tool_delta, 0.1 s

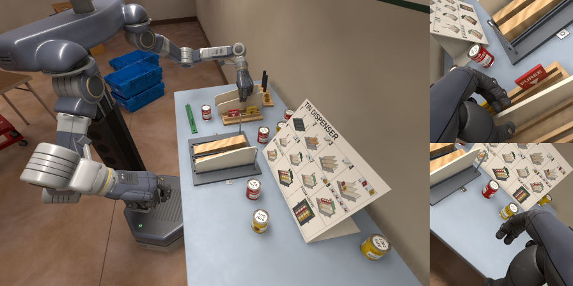R -197 474 286, -1 100 0, 94 1 35, 59, tips 15 10 124, 24 83 125, 7 83 125, -10 40 66, -21 39 59. L 111 614 976, 0 100 0, -18 0 98, 20, tips 15 -28 124, 24 -63 125, 6 -63 125, -10 -40 66, -21 -39 59. Base. Camera 720, -4 69 72, 100 5 0

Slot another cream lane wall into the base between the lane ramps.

R500500500500500500501t500500500i500501500m500501500r500500500l501499499 L500501502500500500493t500498500i500505500m500505500r500500500l501500500 B500500500
